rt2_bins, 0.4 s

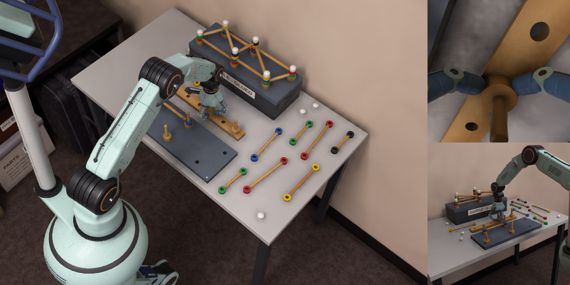R 577 120 22, 0 0 -100, 100 4 0, 30, tips 0 -24 133, 20 12 134, -20 11 134. Base. Camera -245 -716 1576, 39 39 -83, 70 -71 -1

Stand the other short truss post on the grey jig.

0 128 128 131 128 128 128 232 128 141 119 112 119 113 144 119 113 128 128 128
